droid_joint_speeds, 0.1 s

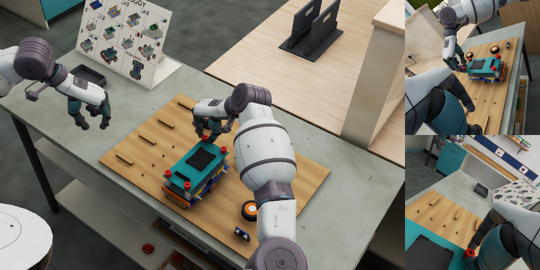R joints 129 25 -75 72 113 -71 -43, 877 42 892, -1 11 -99, 5 99 11, 6, tips 21 38 154, 24 72 156, 9 56 87. L joints 149 72 -82 119 105 -73 5, 643 261 991, -1 2 -100, -69 72 2, 14, tips 21 -34 153, 23 -82 155, 9 -55 93. Torso joints 198. Base. Camera 111 -545 1905, 54 42 -72, 61 -79 0

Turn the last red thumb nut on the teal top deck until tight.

[0.00, 0.00, 0.00, -0.01, 0.00, 0.00, -0.01, 0.92, 0.001, -0.023, -0.001, 0.002, 0.026, -0.001, 0.000, 0.000, 0.000, 0.00, 0.00, 0.00, -0.01, 0.00, 0.00, 0.00, 0.88, 0.000, 0.000, 0.000, 0.000, 0.000, 0.000, 0.000, 0.000, 0.000, 0.000, 0.000, 0.000, 0.00]
